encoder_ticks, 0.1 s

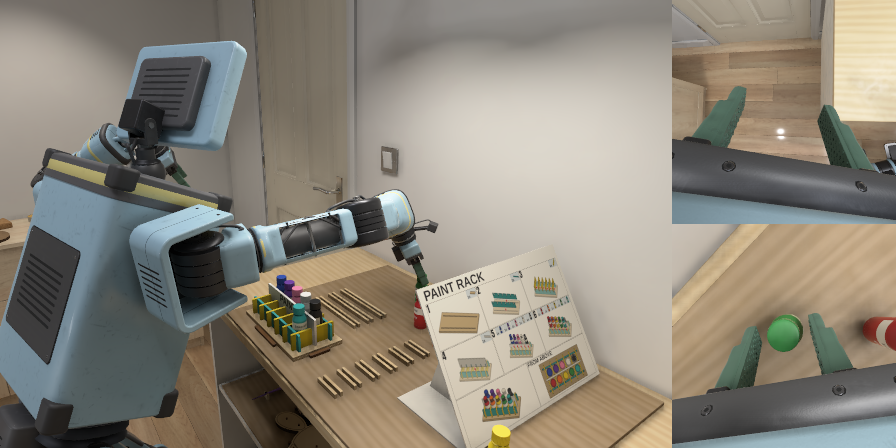R joints 120 24 -113 54 -98 71 -100, 713 -309 103, 28 -30 -91, -71 -70 1, 46. L joints 114 86 -52 130 -90 93 13, 414 396 339, 57 0 -82, -41 -86 -29, 70. Torso joints 424. Base. Camera -354 -932 651, 71 63 -30, 66 -75 -1
3418,2317,759,2665,935,2856,909,46,3344,3030,1457,3528,1021,3109,2193,70,424,0,0,2048

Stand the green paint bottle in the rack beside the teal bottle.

3419,2319,759,2670,935,2854,907,6,3344,3030,1457,3528,1021,3109,2193,70,424,0,0,2048
